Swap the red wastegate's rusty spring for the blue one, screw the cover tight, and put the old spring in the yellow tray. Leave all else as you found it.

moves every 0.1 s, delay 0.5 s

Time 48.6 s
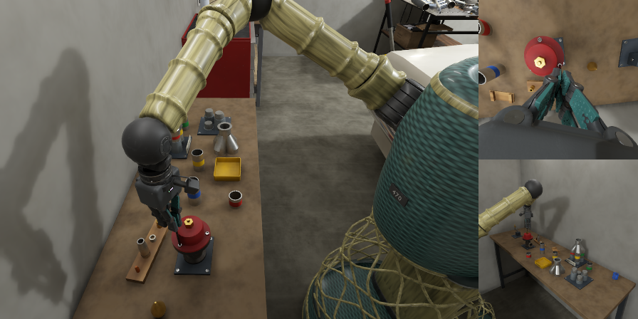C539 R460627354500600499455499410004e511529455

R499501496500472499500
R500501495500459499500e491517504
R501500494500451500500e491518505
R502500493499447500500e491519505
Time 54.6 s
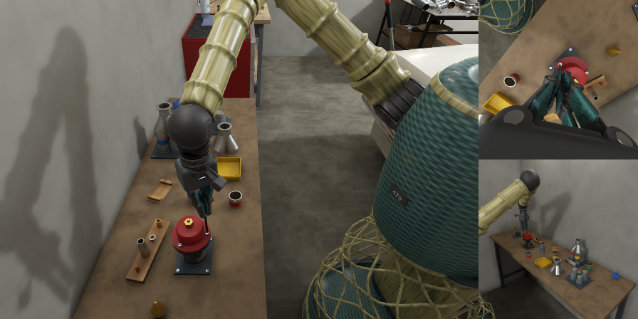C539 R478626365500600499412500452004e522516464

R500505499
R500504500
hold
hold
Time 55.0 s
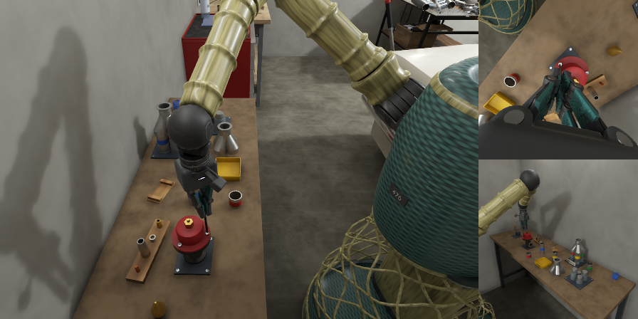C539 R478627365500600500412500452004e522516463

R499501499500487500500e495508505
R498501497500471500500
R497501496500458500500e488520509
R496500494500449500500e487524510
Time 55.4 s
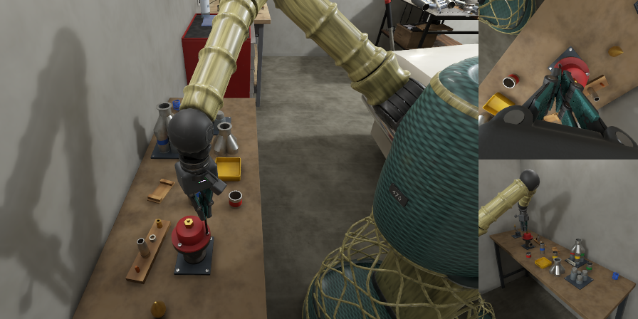C539 R478628365500600500412500452004e521516463

R497500493500446499500e487524509
R498500493500445499500e488523507
R500500493499446500500e489521507
R501500493499447500500e490520507
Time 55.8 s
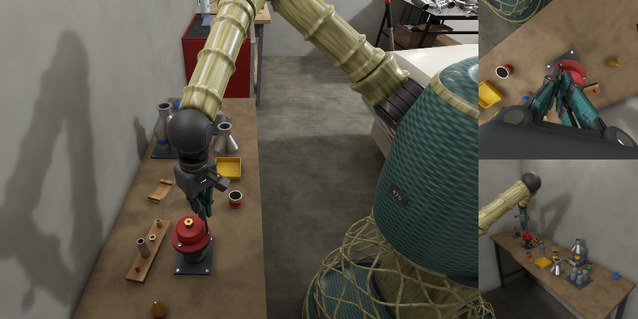C539 R477628364500600500436500423004e518521465

R502500493499447500500e491519505
R503500494499447500500e492519505
R505500494499446500500e493518506
R506500495499447500500e493517506
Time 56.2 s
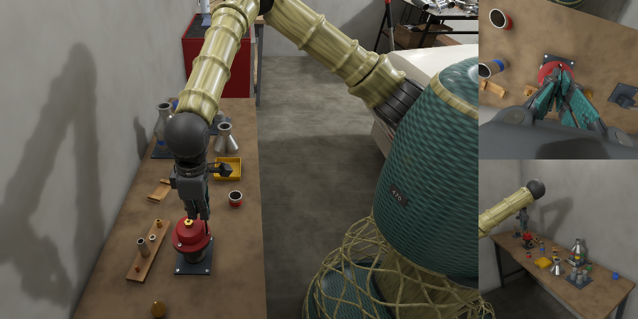C539 R477628361500600501512501401004e513531468

R506500497499447500500e494516506
R506500498499447499500e495516507
R506500499499446499500e496516508
R506500500499446499500e496517509
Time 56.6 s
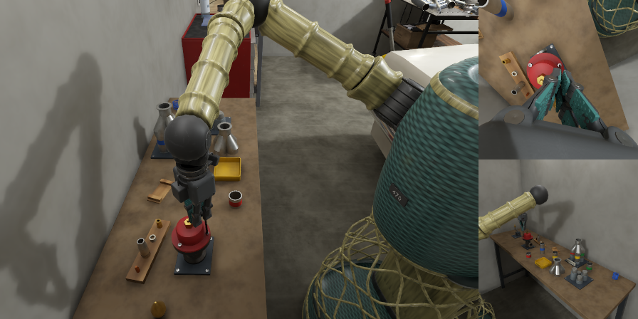C539 R478628359500600501574500433004e510537469

R506500502499446500500e497516510
R506500503499446500500e498515510
R505500504499447499500e498514510
R504500504499448499500e498514509
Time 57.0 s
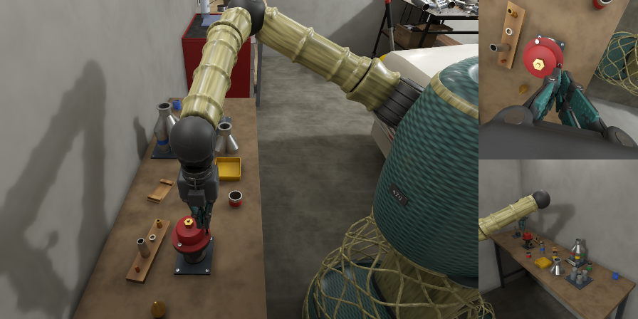C539 R481628358500600501599500516004e507545471

R502500505500448499500e499512509
R502500505500448499500e499513508
R500500505500448499500e499513509
R499500505500450500500e499512508
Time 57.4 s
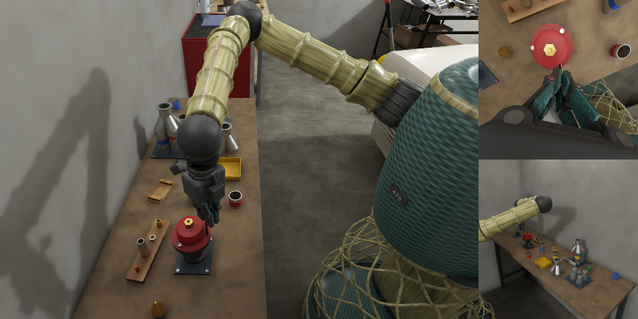C539 R483628360500600500556500583004e506551475

R499500504499457500500e499512506
R498499503500467500500e500507506
R499496501500481500500
R500493500
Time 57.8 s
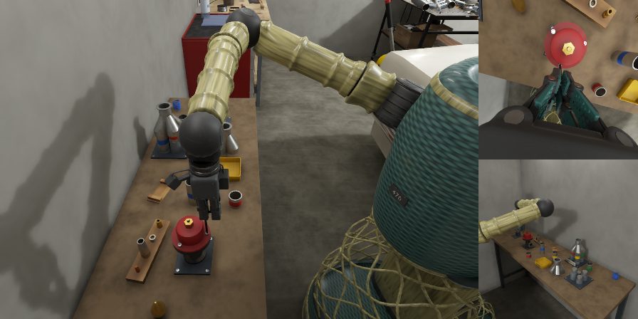C539 R484628362500600501491499600004e506555478

R502493498499510501500
R502497497499523501500e501495499
R502500496500536500500
R502500494500546500500e501489494
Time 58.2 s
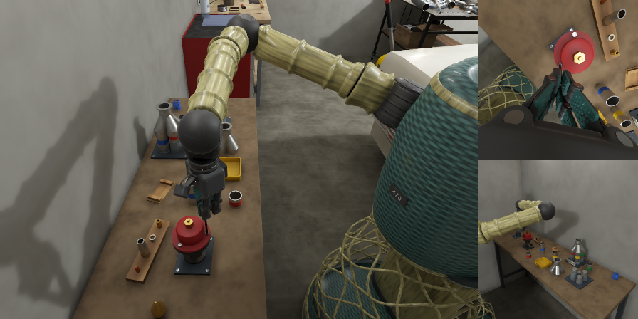C539 R483627364501600501437500578004e505559480

R501499493500550500500e501488492
R500500493500551500500e501488493
R499500494500551500500e501488492
R498500494500551500500e501488491
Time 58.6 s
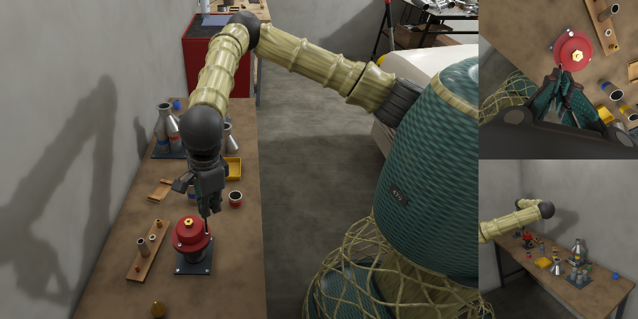C539 R483626363500600500464500593004e506556480

R497499494500552501500e502487491
R495499496500553501500e503486492
R495500497500553500500e503486492
R494500498500554500500e503486493
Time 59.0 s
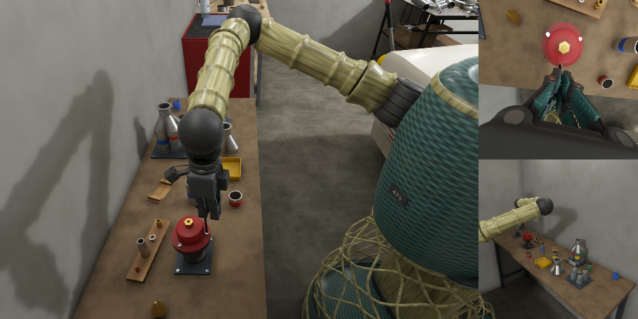C539 R483626360500600500539500592004e506551476

R494500498500554500500e504486493
R494499500500554501500e505485494
R494500502500554501500e506484495
R494500503500554500500e506484496
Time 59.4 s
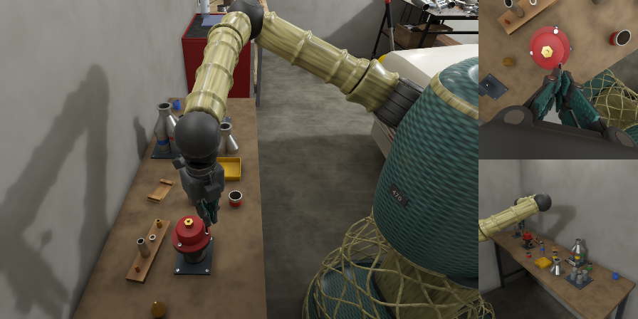C539 R481626358500600500593500537004e507545473

R495500503500553500500e507484497
R496499504500554500500e508483497
R497499506500554501500e509483497
R498499507500554501500e510481497
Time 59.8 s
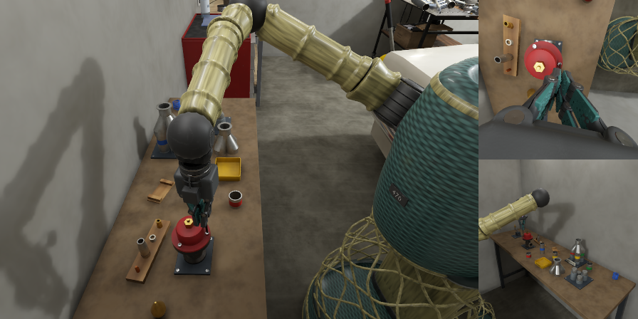C539 R479626358500600500591500458004e509539470

R500500507500553500500e510481496
R502500506500553500500e511480495
R503500505500554500500e512478493
R504499505500554500500e513477492
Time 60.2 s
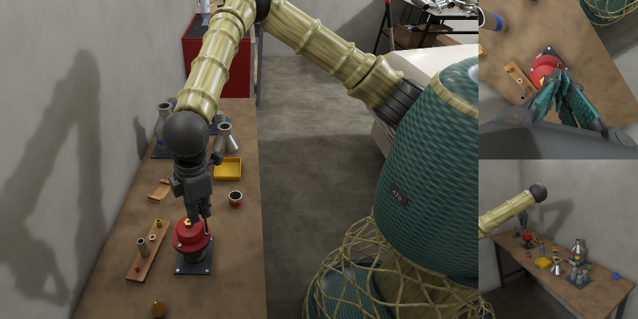C539 R477626360501600500541500409004e512534469

R504499505500553500500e514476490
R505500504500550500500e515477488
R505499503501545500500e514478487
R504499502501535500500e511483489
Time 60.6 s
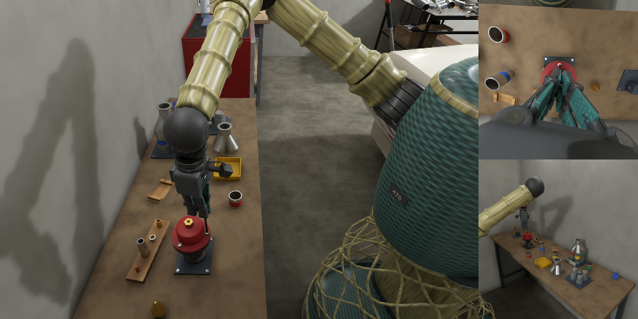C539 R477626363500600500453500412004e518523466

R503499501500523501500e507489492
R502500500500512501500
hold
hold
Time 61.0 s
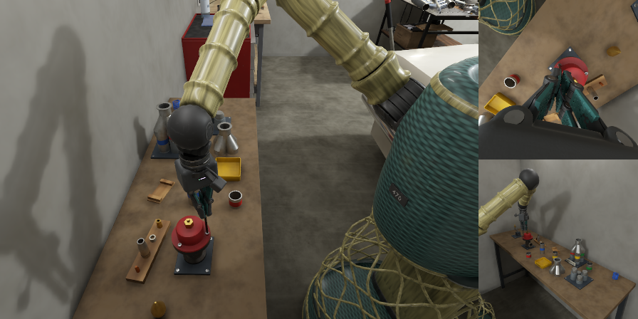C539 R479626365500600500406500467004e524513461

hold
R500501499500500499500
R500502499
R500504499
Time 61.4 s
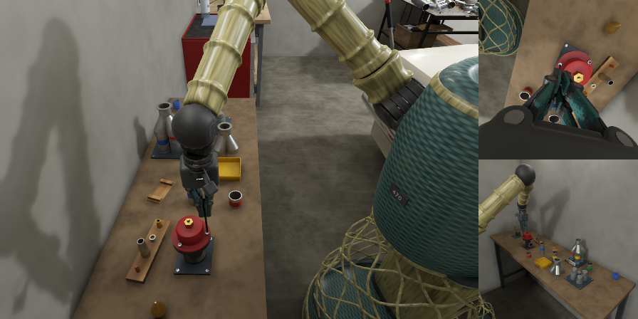C539 R480626365500600500401500489004e526509459

R500505500
R500504500
hold
hold
R499501499500487500500
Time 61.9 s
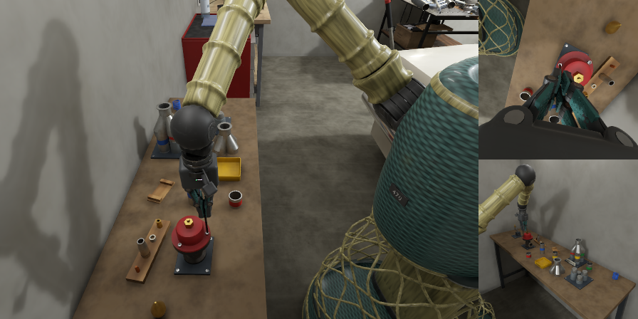C539 R479627365500600500401500489004e525510459

R497500498500471500500e491515511
R495500497500458500500
R495500496499449499500e484527516
R495500495499446499500e483528516
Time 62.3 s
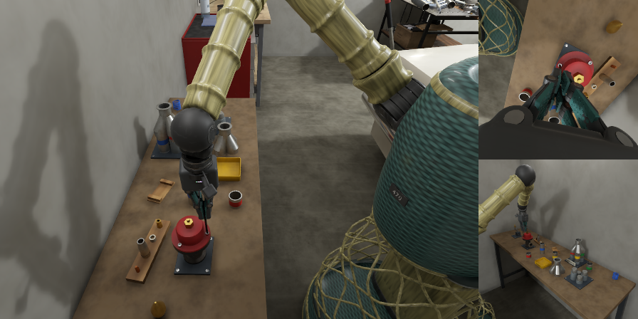C539 R479628365500600500401500489004e525510458

R496500494499445500500e485526513
R497500493499446500500e487524510
R499500493499446500500e488523508
R500500493499446500500e489522507
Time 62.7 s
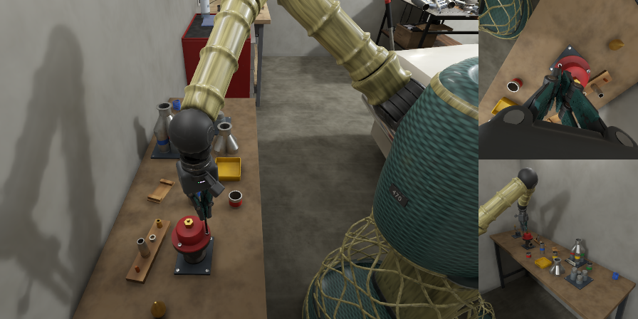C539 R478628364500600501417501445004e520518463

R501500493499447500500e490520506
R502500493499447500500e491519505
R503500494499447500500e492518505
R504500494499446500500e493518505
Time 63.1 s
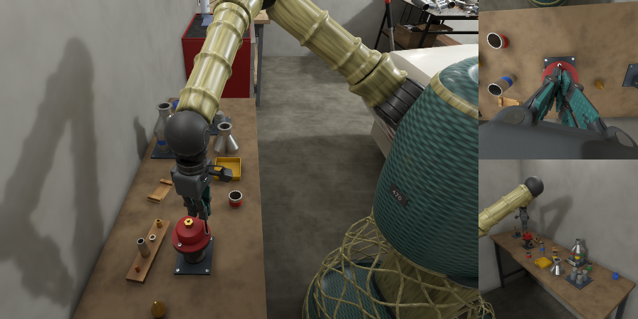C539 R476628362500600501484501401004e514528467

R505500495499446500500e494517506
R506500496499446500500e494516506
R506500498499447500500e495516508
R507500499499447500500e496515508
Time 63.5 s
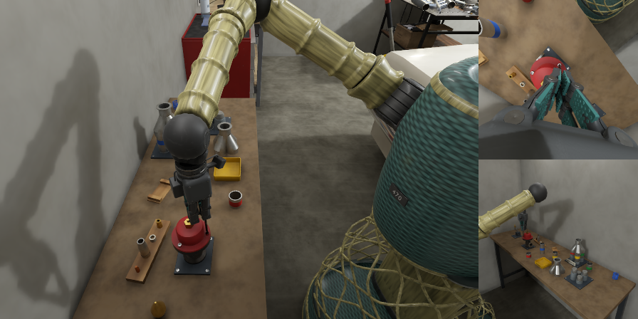C539 R477628359500600501560500420004e510536469

R507500501499447500500e497515509
R506500502499446500500e497515510
R505500503499447500500e497516510
R504500504499447500500e498514509
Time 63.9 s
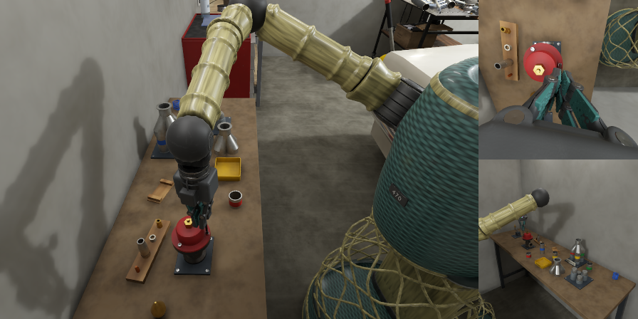C539 R479628358500600501599500488004e508543471

R503500504499449500500e499513509
R502500505500448500500e499513509
R501500505500448500500e499512509
R500500505500449500500e499512508
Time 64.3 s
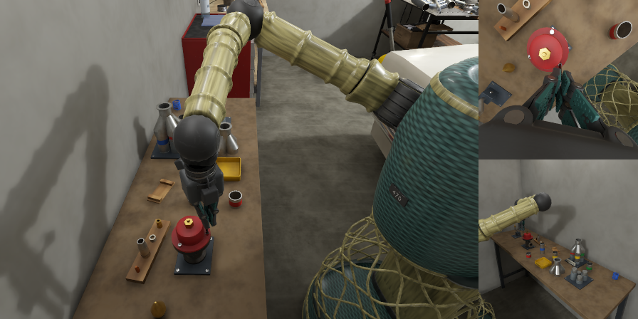C539 R482628359500600500578500563004e506549474

R498500505499449500500e499513508
R498500504499454500500e499512507
R498500503499463501500e500508506
R498498501500477501500
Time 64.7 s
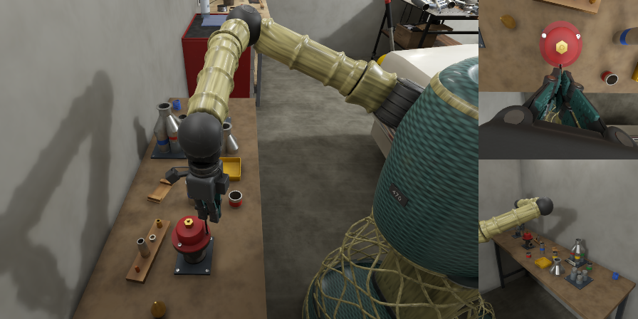C539 R484628361500600500510500599004e506555478

R499493499500490501500
R501492498499505501500
R503497498499519500500e501496500
R502500497500533500500
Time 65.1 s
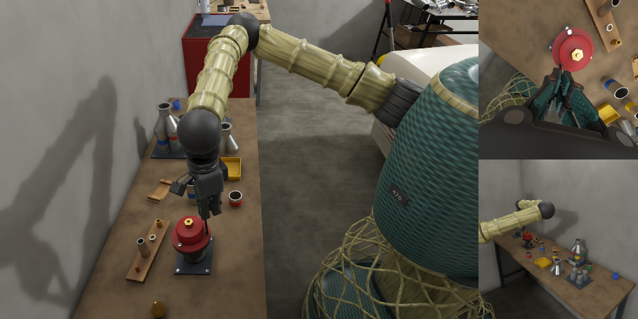C539 R483628364501600500444500583004e505559480

R502500495500544500500e501490494
R502499493500549500500e501490493
R502500493500551500500e501488492
R499499493500551500500e501487491
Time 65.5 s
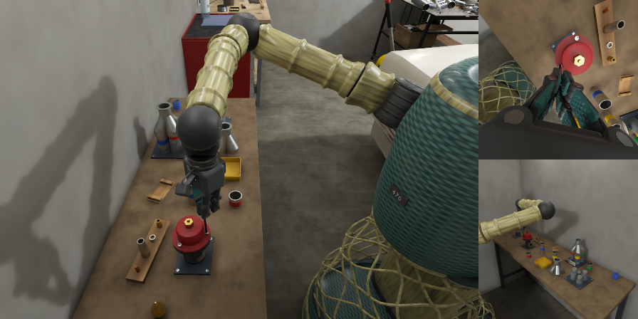C539 R483625363500600499438500579004e506558481

R498500494500551500500e501488491
R497500494500551500500e502487492
R496499495500553501500e502486491
R496499496500553501500e503486492
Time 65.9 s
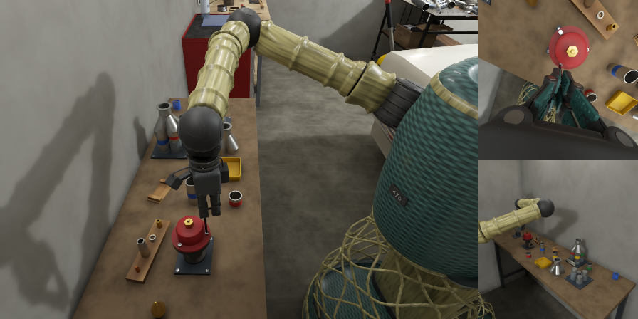C539 R483626361500600500499500600004e506553477

R495500497500554500500e503486492
R494500498500554500500e503487492
R493500499500554500500e505484494
R493499501500553501500e506484495
